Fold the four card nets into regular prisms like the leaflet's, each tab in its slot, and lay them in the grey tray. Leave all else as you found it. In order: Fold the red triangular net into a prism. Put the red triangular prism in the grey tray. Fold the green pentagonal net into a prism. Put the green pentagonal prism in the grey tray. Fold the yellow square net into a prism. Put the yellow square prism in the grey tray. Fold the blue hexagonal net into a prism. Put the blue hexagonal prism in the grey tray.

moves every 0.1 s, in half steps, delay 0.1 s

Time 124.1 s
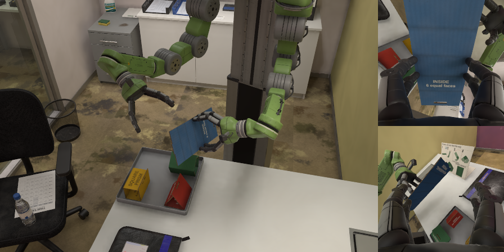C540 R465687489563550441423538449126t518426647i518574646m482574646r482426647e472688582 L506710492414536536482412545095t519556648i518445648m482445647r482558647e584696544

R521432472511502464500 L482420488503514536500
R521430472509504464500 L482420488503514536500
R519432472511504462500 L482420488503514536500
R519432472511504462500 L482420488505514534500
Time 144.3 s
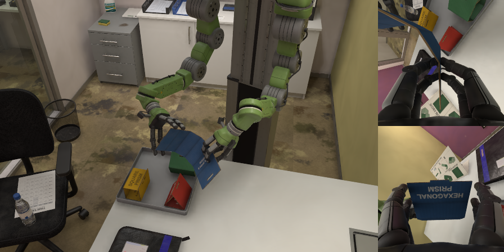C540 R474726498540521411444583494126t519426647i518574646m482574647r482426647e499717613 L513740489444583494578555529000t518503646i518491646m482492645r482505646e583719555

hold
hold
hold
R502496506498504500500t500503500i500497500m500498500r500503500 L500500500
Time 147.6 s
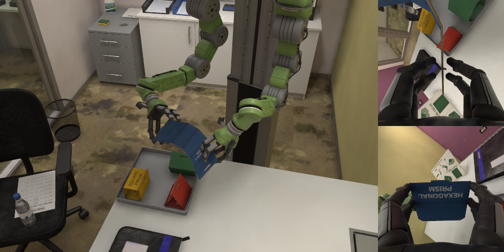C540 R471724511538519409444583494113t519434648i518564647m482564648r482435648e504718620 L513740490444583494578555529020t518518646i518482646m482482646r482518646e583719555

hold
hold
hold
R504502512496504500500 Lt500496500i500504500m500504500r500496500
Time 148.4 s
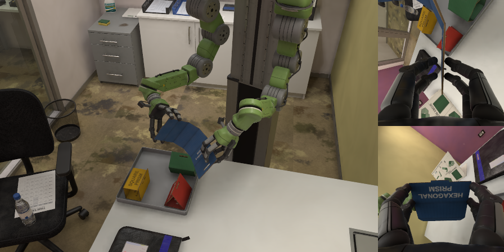C540 R472724513534516407444583494113t519434648i518564647m482564648r482435648e507719623 L513740489444583494578555529012t518514646i518486646m482486646r482515646e583719555

Lt500496500i500505500m500504500
Lt500496500i500505500m500504500r500496500
L502498502498502500500t500496500i500505500m500504500r500496500
R506502506502494500500 L502498502490514500500t500496500i500505500m500504500r500496500
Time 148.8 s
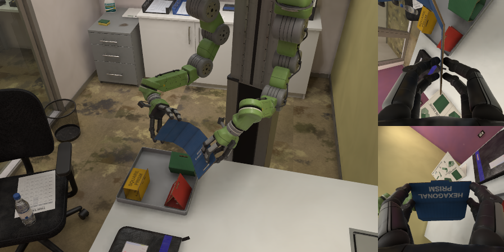C540 R472724513534516407444583494113t519434648i518564647m482564648r482435648e507719623 L513740489444583494578555529002t518509646i518491647m482490646r482511646e583719555

R510506514508488502500 L502498502482528498500t500501500i500501500m500505500r500496500
R516510520512482502500e492494494 L500498502472542497500t500499500i500502499m500501500r500499500e496512494
R522514522514480500500e488496490 L500500502464554495500t500490495i500516492m500513493r500486493e496508494
R526518523516478500500 L502500502458560495500t500481490i500528484m500525485r500474485
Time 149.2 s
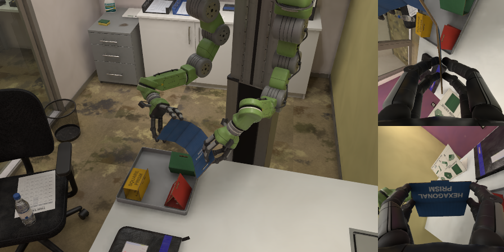C540 R474726516542522412444583494113t518434648i518564647m482564648r482435648e506718622 L513740489444583494583556502002t518508647i518491648m482493647r482510647e583720554

R528518521516476502500 L502498502458562495500t500477486i500536476m500532478r500466478
R530520519516476502500 L502500502458562495500t500480488i500536476m500530480
R530520517516476502500 L502498500458562495500i500537476
R530520513516476502500 L504500500458562497500i500536477
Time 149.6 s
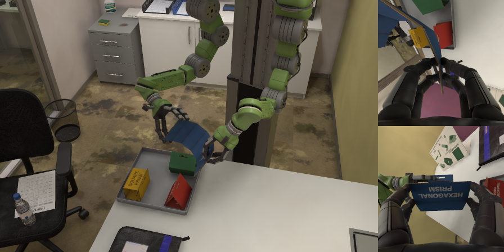C540 R480731520554531422444583494113t518434648i518564647m482549650r482449650e504717621 L513740490444583494574546452000t518504645i518492647m482496645r482508646e582721554

R532520507516476502500 L504498500458562497500
R534522505518476502500t500519502i500470502m500507501r500493501 L502500502458562495500
R534522503518476502500t500512502i500481502m500520502r500480502 L502498502458562495500
R534522503516478502500t500491497i500508497m500524498r500475498 L500498502458562495500
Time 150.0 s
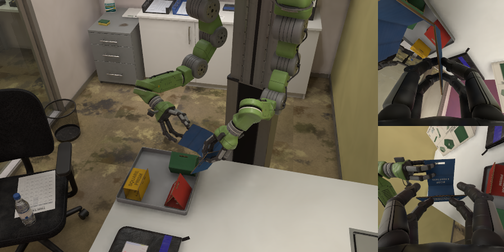C540 R487736521566540436444583494067t519453650i518536650m482528649r482473649e501716617 L513740489444583494545525414000t518505645i518492647m482495645r482508646e582722553

R534520499514480502500t500494496i500518497m500523496r500474496 L502498502458560497500
R530516493510484500500t500495497i500517497m500518496r500480496 L502498502466548497500
R518508492r500488498 L502500502482526500500
L500498502
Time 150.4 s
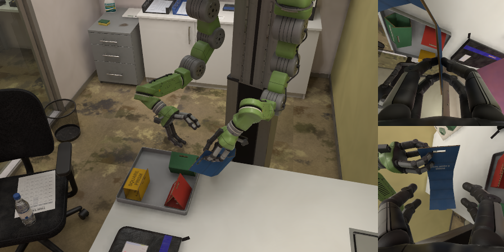C540 R493740521573545448444583494093t519444647i518553647m482554647r482445647e498714612 L513740489444583494510500401000t518505645i518492647m482495645r482508646e582724553

L500498502500500500500
Rm500501500
Ri500501500
R498496504t500498500i500502500m500502500r500498500e500490500 L502498502502496500500e502490502
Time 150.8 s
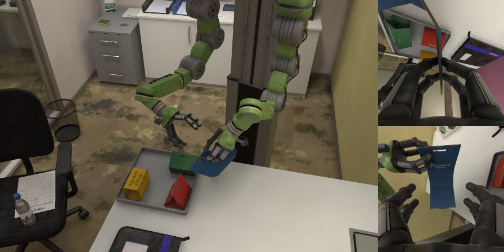C540 R493740520573545448444583494099t519443647i518557646m482558646r482442646e498714612 L513740489444583494509499400000t518505645i518492647m482495645r482508646e582724553

R488490508496506500500t500492500i500508500m500507500r500492500 L502498502512482502500
R474482511492510498500t500488500i500513500m500513500r500487500 L502500502522466502500
R460476519490516498500t500489501i500514500m500514500r500486500 L502502502534450503500
R450466521488518498500m500510500 L500498502542440505500
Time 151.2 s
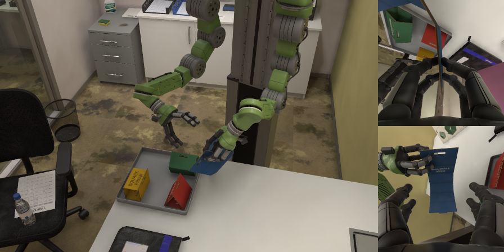C540 R490738522571543444445583494118t519433647i518567647m482567647r482433646e498713613 L513740489444583494525510404000t518505645i518492647m482495645r482508646e583722554

R445468525486520498500t500495500i500504500 L500498502546434505500
R445466523486520496500 L502498502546434505500
R447468523486520496500 L502498502544434505500
R448466521486520498500 L502498502546432505500
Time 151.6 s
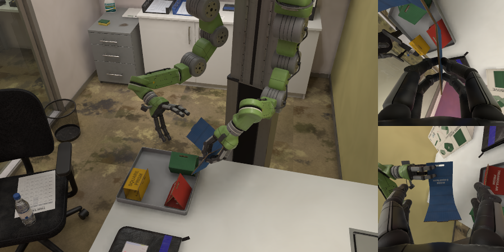C540 R478731526562535430446584494126t519426647i518574646m482574646r482426646e499713617 L513740489444582494563538433000t518505645i518492647m482495645r482508646e583721554

R448468519486522498500 L500500502546432505500
R454468509486522498500 L502500500546434505500
R468476485486522496500 L502498502546434505500
R485486466486520498500 L502498502544436505500i500535476m500529481
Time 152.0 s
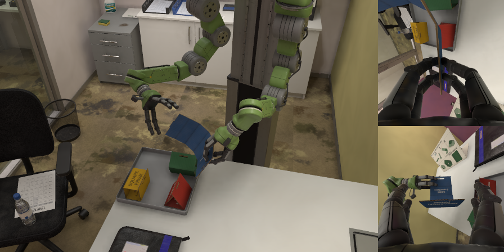C540 R467724528552527419446584494126t519426647i518574647m482574646r482426646e500713620 L513740489444582494582555484000t518505645i518492647m482495645r482508646e583719555

R497494458490516498500 L502498502536448503500
R503498466494510498500 L502500502526462503500
R504498480496506500500
L500498502504494500500
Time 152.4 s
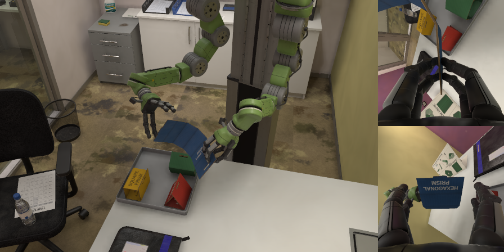C540 R466723520544521413447585494126t519426647i518574647m482574646r482426646e501715620 L513740490444583494579556525000t518505645i518492647m482495645r482508646e583717555

hold
L502498502
hold
hold
R506502490
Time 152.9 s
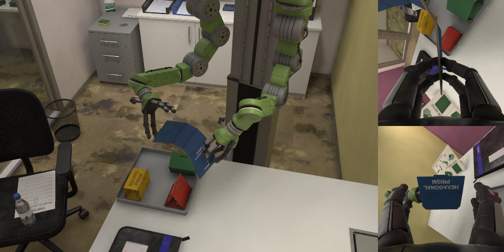C540 R466723520543520412447585494126t519426647i518574647m482574646r482426646e501715620 L513740490444583494579555525000t518505645i518492647m482495645r482508646e583717555

R510502480
R515502470
R515502466500502500500
R515504470
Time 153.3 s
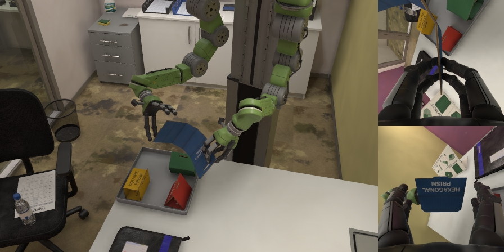C540 R468723516543520412447585493126t519426647i518574647m482574646r482426646e501715619 L513740490444583494579555525000t518505645i518492647m482495645r482508646e583717555

R512502480
R508502488
R506500492
R504500496
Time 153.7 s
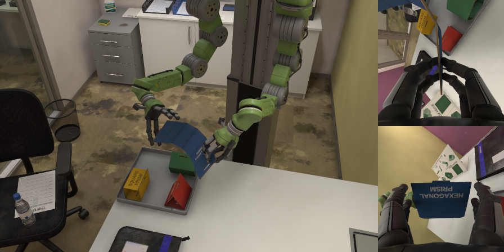C540 R470724511543521412447585494126t519426647i518574647m482574646r482426646e500715618 L513740489444583494579555525000t518505645i518492647m482495645r482508646e583717555

hold
hold
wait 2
R504500502t500506499i500494500m500494500r500506500
R504502502t500511499i500489500m500489500r500512500
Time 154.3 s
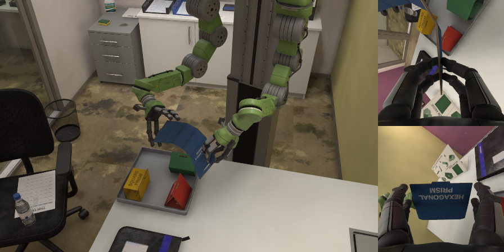C540 R470724510543521412447585494126t519426647i518574647m482574647r482426646e500715617 L513740489444583494579555525000t518505645i518492647m482495645r482508646e583717555

Rt500511500i500488500m500488500r500512500
Rt500510500i500490500m500490500r500510500
R502498502t500502502i500492502m500493502r500508502
R502498502502500500500t500513504i500476505m500476505r500525505
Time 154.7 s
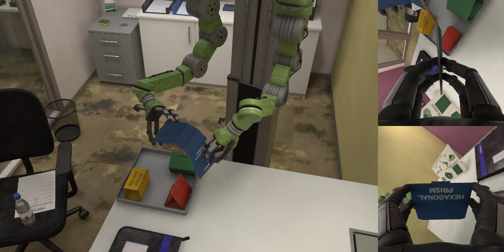C540 R471725510543521412447585494115t519435646i518566646m482566646r482435646e501715618 L513740490444583494579555525000t518505645i518492647m482495645r482508646e583717555

Rt500524504i500459503m500460503r500540503
R502498502500500500500t500528503i500457501m500457501r500545501
Ri500458501m500459501
hold
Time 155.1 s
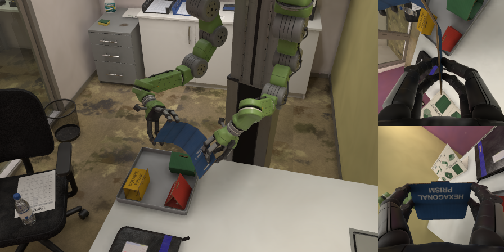C540 R471725510543521412447585494113t518435647i518564647m482564647r482435647e501715618 L513740490444583494579555525000t518505645i518492646m482495645r482508646e583717555

hold
R506502504502498500500m500459501 L500498500494506500500i500536475r500468480
R514508506504494500500 L500498500490514500500
R522512508506492500500 L502498502486524498500
R528516509506490502500 L502500502482530498500
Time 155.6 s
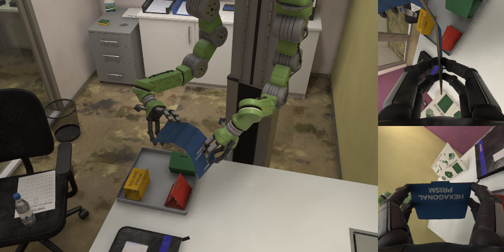C540 R472726510544522413447585495113t518435647i518564647m482564647r482435647e501715618 L513740489444583494580556520000t518505645i518493646m482495645r482508646e583717555

R530518509506488502500 L502500502480532498500
R532518507506488500500 L502498502480532498500
R532518505508488500500 L502498502480532498500
R532518503508488502500 L500498502478532498500
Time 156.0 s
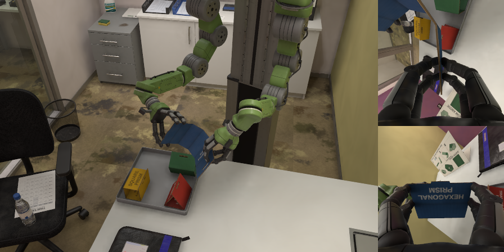C540 R478729512550525417447585494113t518435647i518564647m482564647r482435647e501715618 L513740489444583496583555494000t518505645i518493646m482495645r482508646e583718554

R532518501506488502500 L500498500478532498500
R534520499506488500500 L502498500480532498500
R534520497508488500500 L502498502480532498500
R532518495508488502500 L502498502480532498500
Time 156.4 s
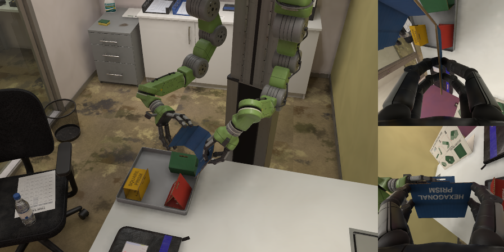C540 R484734512557529423447585494113t518435647i518564647m482564647r482435647e501715617 L513740489445583496580551468000t518505645i518493646m482495645r482508646e582718554

R532518493506488502500 L500498502480532498500
R532518495506490500500 L500498502482530498500
R528514503506492500500 L500498502484526498500
R520510512504492502500 L502498502486522500500
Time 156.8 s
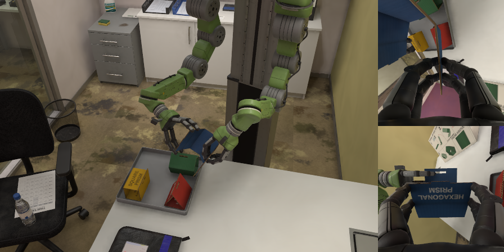C540 R491738511562533429448585493113t518435647i518564647m482564647r482435647e501715615 L513740489446584497571543444000t518505645i518493646m482495645r482508646e582719553

R518510516504494502500 L502498502488520500500
R518510516504494500500 L502498502488518498500
R520512516504494500500 L502498502488518498500
R520512514504492500500e502498502 L502498502488518498500e496508494
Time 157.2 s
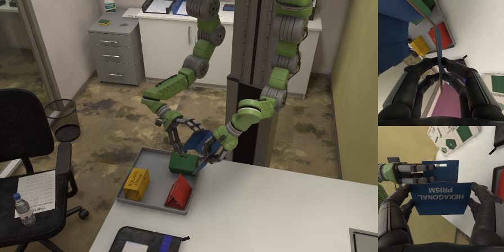C540 R495740513565535433447585494113t518435647i518564647m482564647r482435647e502716616 L513740489446584497562537430000t518505645i518492647m482495645r482508646e582719553

R520512512504492502500 L500498500488518500500
R520512512504494502500 L500498500488518500500
R518510510504494500500 L502498500490516500500
R514508508504494500500 L502498502492512498500
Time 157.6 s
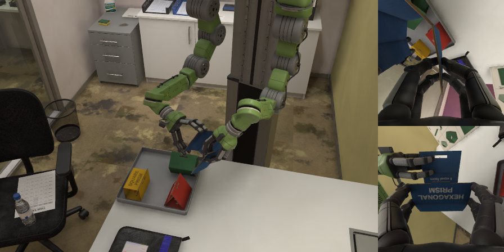C540 R499743515567537436447585494113t518435647i518564647m482564647r482435647e503716617 L513740489446584497552530420000t518505645i518492647m482495645r482508646e581720552

R508504506
L500498502498504500500
hold
hold
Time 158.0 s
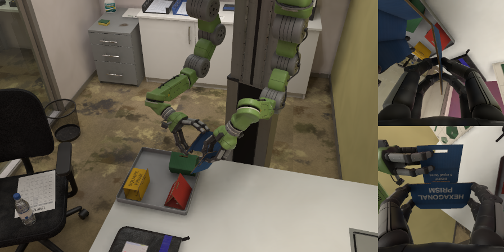C540 R501744516569538438447585494113t518435647i518564647m482564647r482435647e503716617 L513740490447585497548527417000t518505645i518492647m482495645r482508646e581720552

hold
R500498504 L502498500498504500500
R496496506502498500500 L502498500494508500500m500528482
R492494510504496500500 L502498502492512498500
R490492510504494502500 L500498502490516498500
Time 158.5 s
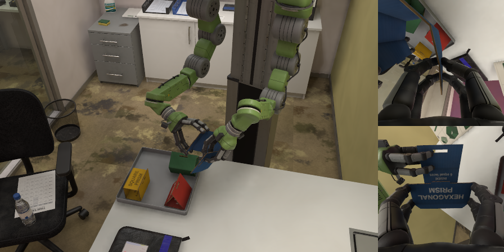C540 R500744517569538438447585494113t518435647i518564647m482564647r482435647e503715617 L513740489447585497546526415000t518505645i518492647m482495645r482508646e581720552

R490492510504494502500 L500498500488518498500
R488492510504494500500 L502498500488520500500
R488492510504492500500 L504498502488520500500
R488492508504492500500 L504498502488520498500
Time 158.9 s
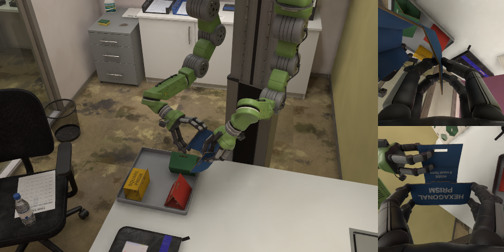C540 R498743518571540442447585494113t518435647i518564647m482564647r482435647e502714615 L513740489447585497536519409000t518505645i518492647m482495645r482508646e581720551

R488490506504494502500 L502498502486518498500
R488490508504494502500 L502500502488518498500
R488490508504494502500 L502500500488520498500
R486490506504494500500t500526503i500458501m500458501 L504498500488520498500
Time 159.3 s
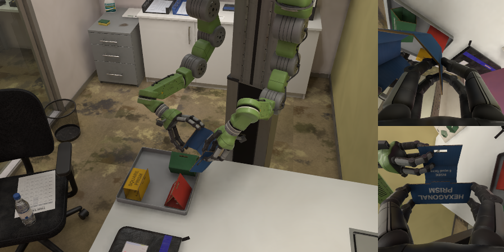C540 R495741519573541445447585493113t518435647i518564647m482564647r482435647e499713613 L513740490448585497524512404000t518505645i518492647m482495645r482508646e581721551

R486490504504494500500 L504498500488520498500
R488490502504492500500 L502498500486520498500
R502498494506490502500 L502498500484522498500
R516508488506490502500 L502500502482526498500
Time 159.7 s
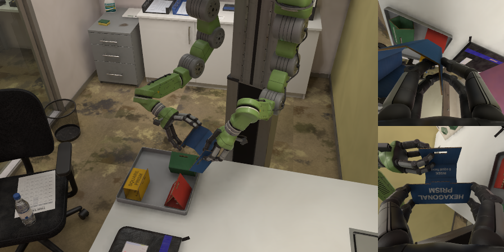C540 R493739520575542449448585493113t518435648i518564647m482564647r482435647e496711610 L513740489448586497511503401000t518505645i518492647m482495645r482508646e580721551

R524512485506490502500 L504500502482528498500
R524510483506490500500 L504498502482530498500
R524510481506490500500 L502498500482530498500
R524512479506490502500 L502500500482530498500t500481489i500537474
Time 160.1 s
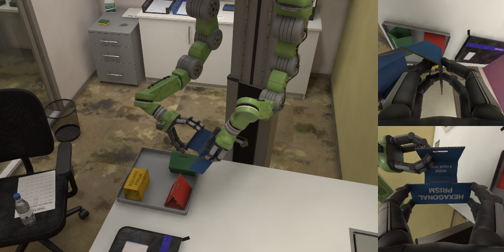C540 R497742517578545455447585493113t518435648i518564647m482564647r482435647e495711606 L513740490449586496493492401000t518505645i518492647m482495645r482508646e580721551

R523510476506490502500 L502500502482528498500
R523510476506490502500 L502498502482528498500
R521508476506492502500 L500498502482528498500
R521508474506492502500 L500498502482528498500
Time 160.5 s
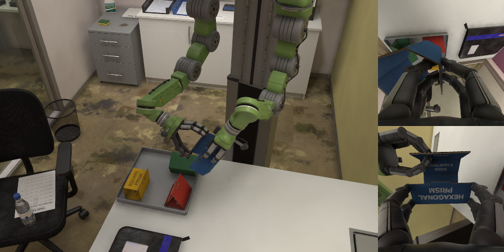C540 R501744512580547462447585493113t518435648i518564647m482564647r482435647e493709600 L513740489450586496473480406000t518505645i518492647m482495645r482508646e580722551

R521508472506492500500 L502498502482528498500
R519506474506490500500 L502498502482528498500
R512504480r499545500 L500498502486522498500
R506500486504496502500 L500498502490516498500
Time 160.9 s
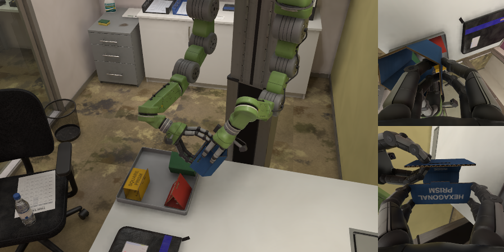C540 R505746506582548469448585494113t518435648i518564647m482564647r482435647e491707593 L513740489450586495455469416000t518505645i518492647m482495645r482508646e580722551

R504498492502496502500 L502498502492514500500
R504498494502496502500 L502498504492514500500
R504500494502496502500 L502498502490512498500
R502500492504496500500 L500498502490512498500
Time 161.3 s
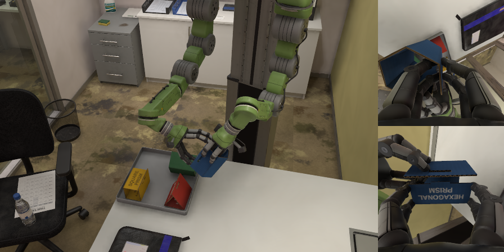C540 R506746504583549472447585494113t518435648i518564647m482564647r482435647e490706589 L513740489450586495446465423000t518505645i518492647m482495645r482508646e580723551

R502500494502496500500 L500498502494510500500
R502500496502496500500 L500500502496508500500
hold
hold
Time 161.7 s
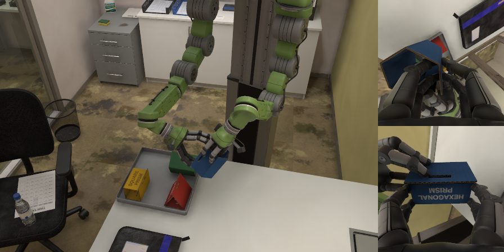C540 R506747502583549475448585493113t518435648i518564647m482564647r482435647e489704586 L513740489450587495441462429000t518505645i518492647m482495645r482508646e580723551

R502498502500500502500
hold
hold
Rt501525502i499457501m499458501r499546500
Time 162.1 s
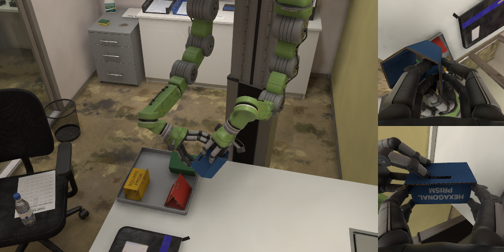C540 R506747502583550475447585494113t518435648i518564647m482564647r482435647e489704586 L513740489450587495441462429000t518505645i518492647m482495645r482508646e580723551

hold
hold
R500498504500502500500 L502498502498502500500
R498496504498502500500
L502498502496504500500
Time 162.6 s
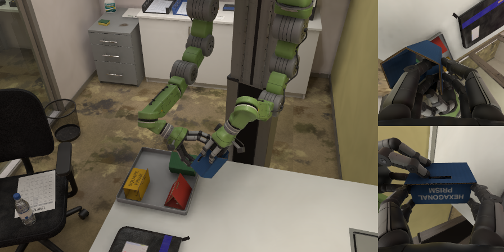C540 R506747502583550474447585494113t519435647i518564647m482564647r482435647e489705586 L513740489450587495440461430000t518505645i518492647m482495645r482508646e580723551

R500498500 L500498502496506498500
R500500498 L500498502496506498500
R500498496502498500500 L500498502496506500500
R500498496 L502498502494508500500
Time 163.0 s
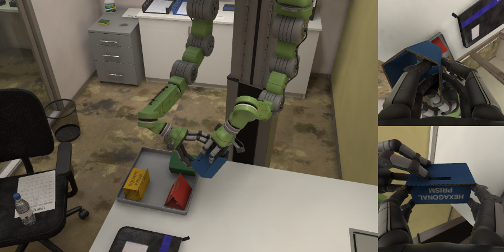C540 R506746501583549474447585493113t519435647i518564647m482564648r482435647e489705586 L513740489451587495438460433000t518505645i518492647m482495645r482508646e580723551

R500496496502496500500 L502498502494508500500
R500498496 L502498502494508498500
R498496494502498502500 L502498502494508500500i501537473m501527483
L500500502496506500500
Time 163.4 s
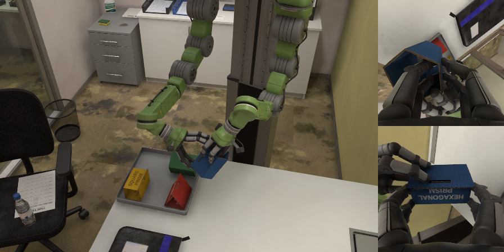C540 R506746500583549476448585493113t518435647i518564647m482564648r482435647e488703584 L513740489451587494434458437000t518505645i518492647m482496645r482508646e580723551

hold
R500498504 L502498506502500500500
R502498508 L502498506504496500500
R502498508500502500500i499458501m499458501r499546500 L502498504502496500500
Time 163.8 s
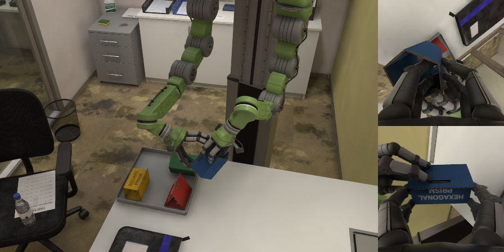C540 R506746500583550476447585493113t518435647i518564647m482564648r482435647e488703583 L513740489450586494434458437000t518505645i518492646m482496645r482509646e580723551

hold
hold
hold
hold
Lt500490495i500521489m500514493r500482491
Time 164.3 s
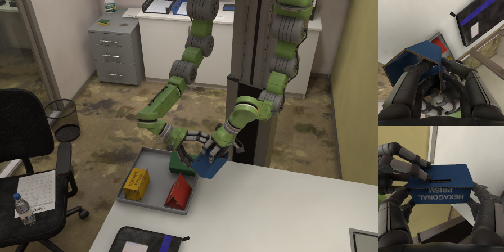C540 R506746500583550475447585494113t519435647i518564647m482564648r482435647e489704584 L513740489450587494435459436000t518505645i518492646m482496645r482508646e580723551

Lt500501500i500501500m500501500r500499500
Li500499500m500499500r500501500
Ri499457501m499458501r499546500 Lt500502500i500499500m500499500r500501500
Li500499499m500499499r500502499
Lt500503500i500499499m500498500r500502500
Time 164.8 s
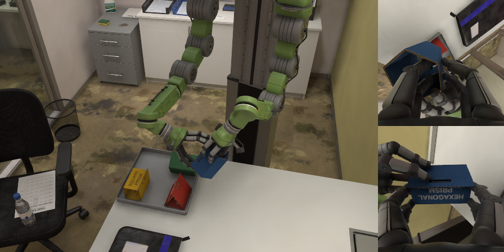C540 R506746500583550475447585494113t519435647i518564647m482564648r482435647e489704584 L513740489450587494435459436002t518507645i518489648m482493646r482510647e580723551

Lt500509501i500492499m500489500r500509500
Lt500515501i500485499m500482501r500514501
Lt500519501i500480499m500480501r500518501
Lt500515500i500486499m500485500r500513500
